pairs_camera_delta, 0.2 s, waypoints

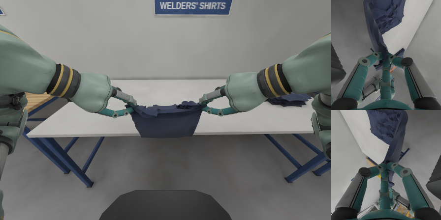R 125 -19 347, -49 21 85, -43 79 -45, 0, tips 0 -7 148, 8 6 150, -7 -1 147. L -107 -16 343, 50 22 83, -41 -79 46, 0, tips 0 7 148, 9 -6 149, -5 -2 147. Base. Head 0 36. Camera 498, 0 -81 -58

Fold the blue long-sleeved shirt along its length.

R: position x=+0 y=-1 z=+5 rotation rx=-0.3 ry=+0.0 rz=+0.0 grip=+26 thumb thumb_x=+0 thumb_y=+22 thumb_z=-14 index index_x=-31 index_y=-19 index_z=-24 middle middle_x=+27 middle_y=-10 middle_z=-19 | L: position x=+0 y=-2 z=+5 rotation rx=-0.2 ry=+0.0 rz=-0.1 grip=+25 thumb thumb_x=+0 thumb_y=-22 thumb_z=-14 index index_x=-29 index_y=+18 index_z=-22 middle middle_x=+26 middle_y=+13 middle_z=-21 | base forward=+79 left=+0 turn_left=+0.0 | head pan=+0.1 tilt=+0.0
